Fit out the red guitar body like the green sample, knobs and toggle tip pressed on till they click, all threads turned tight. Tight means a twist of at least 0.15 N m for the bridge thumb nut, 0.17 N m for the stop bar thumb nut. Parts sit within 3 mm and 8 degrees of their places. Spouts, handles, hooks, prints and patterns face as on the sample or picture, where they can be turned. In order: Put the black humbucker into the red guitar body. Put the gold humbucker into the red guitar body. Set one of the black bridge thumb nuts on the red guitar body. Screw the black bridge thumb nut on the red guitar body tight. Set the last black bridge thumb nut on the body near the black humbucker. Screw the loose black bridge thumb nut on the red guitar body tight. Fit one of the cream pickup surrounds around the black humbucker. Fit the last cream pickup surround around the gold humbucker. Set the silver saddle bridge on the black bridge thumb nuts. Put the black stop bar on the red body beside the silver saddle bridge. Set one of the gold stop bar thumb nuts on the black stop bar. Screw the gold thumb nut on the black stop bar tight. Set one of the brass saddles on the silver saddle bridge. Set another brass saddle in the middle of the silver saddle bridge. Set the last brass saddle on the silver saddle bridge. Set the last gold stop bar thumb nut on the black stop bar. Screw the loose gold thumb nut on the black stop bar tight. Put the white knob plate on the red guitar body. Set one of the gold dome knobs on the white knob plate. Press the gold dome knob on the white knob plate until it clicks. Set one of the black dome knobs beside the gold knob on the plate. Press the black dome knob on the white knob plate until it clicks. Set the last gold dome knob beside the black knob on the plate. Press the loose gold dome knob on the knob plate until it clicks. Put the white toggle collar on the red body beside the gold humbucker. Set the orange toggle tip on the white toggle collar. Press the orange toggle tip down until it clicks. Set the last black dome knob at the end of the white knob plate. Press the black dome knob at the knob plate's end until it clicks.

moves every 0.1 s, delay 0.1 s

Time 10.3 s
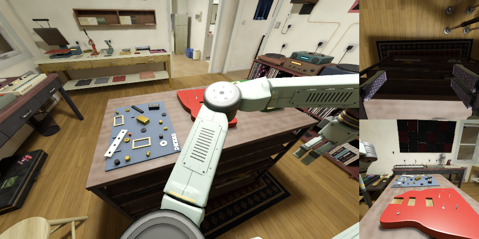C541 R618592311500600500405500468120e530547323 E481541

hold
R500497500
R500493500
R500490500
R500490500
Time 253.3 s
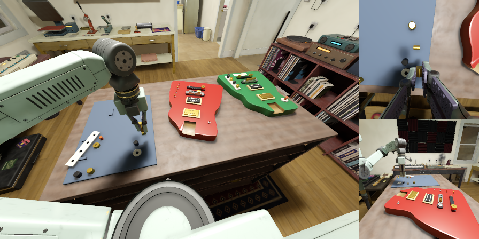C548 R467588324500600499595500532011e415540252 E486548

R533501541501482500500e512499556
R532500540501482500500e515499552
R532500540501483500500e518502551
R533500541501482500500e522501550
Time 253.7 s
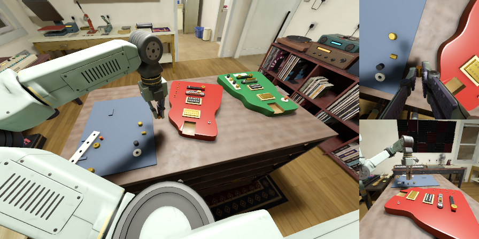C548 R480588341500600499583501555011e419540276 E486548

R532501541501482500500e523506548
R532500540501483500500e526505545
R531503540501483500500e529500539
R532504541501482500500
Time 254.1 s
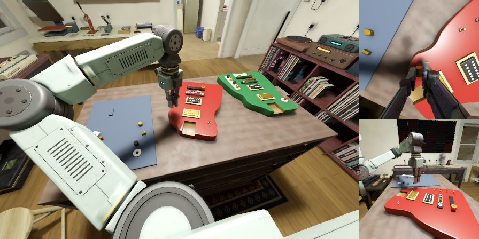C548 R494588358500600499567501574011e430542297 E486548

R532503541501482500500
R532502541501483500500
R532502541501483500500
R532501541501482500500
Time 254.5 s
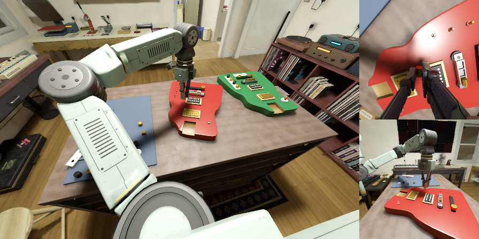C548 R508590375500600499546501589011e445540312 E486548

R529500538501483500500
R526500534501485500500
R518500524502490500500
R509500513502495500500
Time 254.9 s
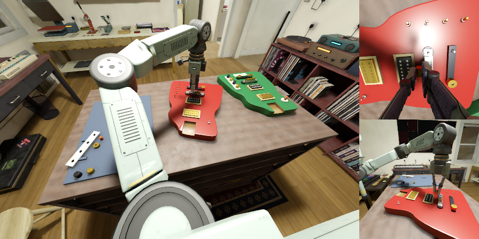C548 R521590391500600498524502597011e462541324 E486548

R502500505501498500500
R499500502
hold
hold
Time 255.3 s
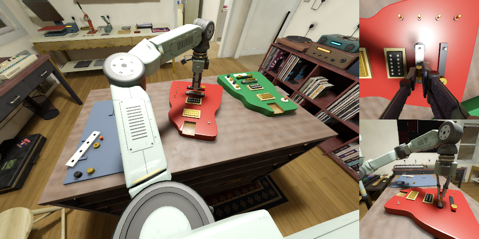C548 R524590394500600500519500598011e466541325 E486548

hold
R500501500
R500503501
R500507501
R500509501
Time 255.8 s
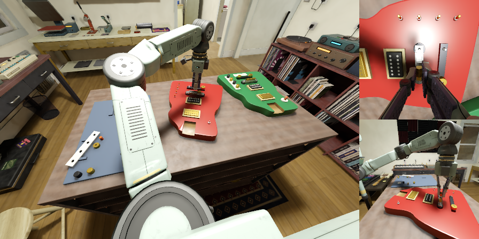C548 R523590394500600500519500598011e466541326 E486548

R500508500
R499505500
hold
R500500500500500499500
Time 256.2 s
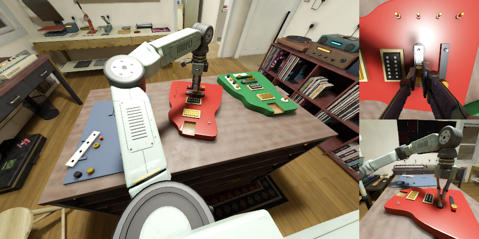C548 R523593394500600500519500598011e466543326 E486548

hold
hold
R500500499
R500501499500500499500
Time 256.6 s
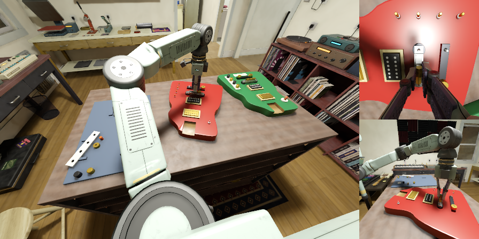C548 R523594394501600500519500598011e465543326 E486548

R500503499
R501504500500500499500
R501505500
R500505500
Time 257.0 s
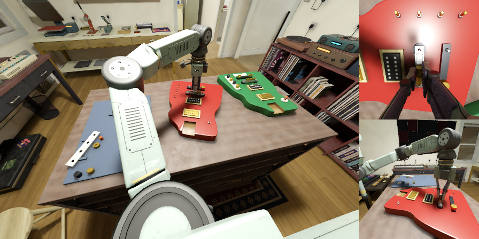C548 R523595394502600500519500598011e464543326 E486548

R500504500
hold
hold
R500502500500500500510
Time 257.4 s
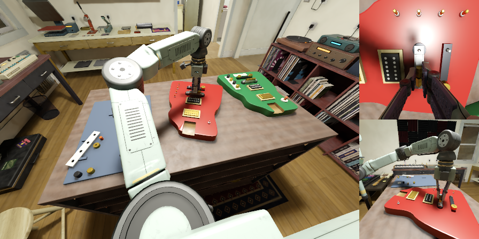C548 R523596394502600500519500598011e464544326 E486548

R500502500500500500508
hold
hold
R500498500
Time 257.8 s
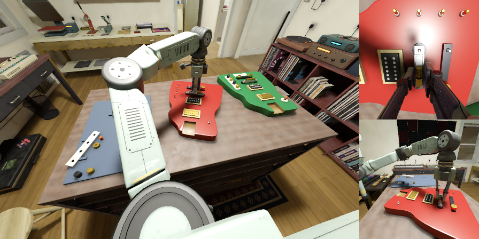C548 R523596394502600500519500598019e464544326 E486548

R500494500500500501500
R500489500
R500485500500500501500
R496486496500499501500
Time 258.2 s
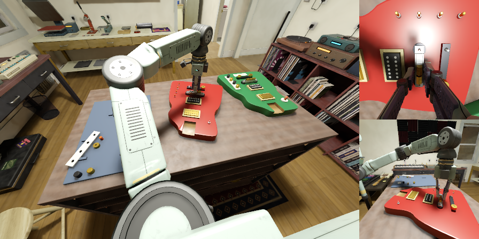C548 R523593394501600500519500598019e465543326 E486548

R489492489500498500500
R479498480500496500500e473498486
R470500471500494500500e460506482
R464500464499493500500e455506476
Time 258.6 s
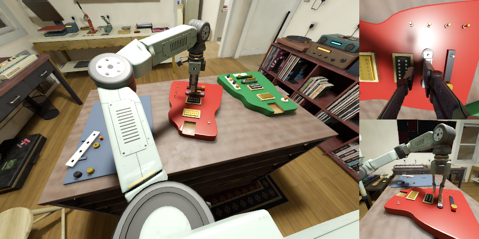C548 R517590388500600500515500599019e460540322 E486548

R462499462499492500500e456501470
R461500461499492500500
R461500460499492500500
R461500461499492500500
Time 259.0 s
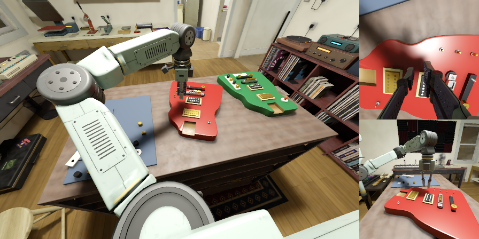C548 R502590373500600501504499600019e441541310 E486548

R461500461499492500500
R460500461499492500500
R460500461499492500500
R461501461499493500500e473505452
